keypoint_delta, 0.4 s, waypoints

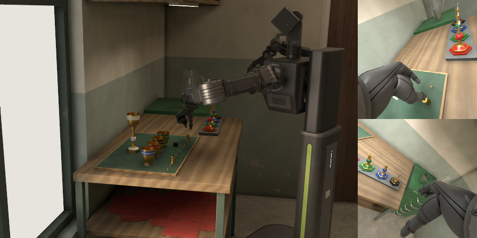R 450 364 2627, 0 100 0, -90 0 43, 81, tips 13 -10 103, 18 89 104, 3 90 105, -11 90 102, -24 88 86. L 52 551 2160, 18 98 13, 57 0 -82, 13, tips 13 -21 105, 13 -57 105, 5 -36 62, -8 -33 56, -18 -33 51. Base. Camera 1394, 0 23 97, 100 -1 0

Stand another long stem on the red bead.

R500500500500500500500500500t500500500 L486518473495501503500501495t500500500i500500500m500500499r500500500l501500500 B500500500
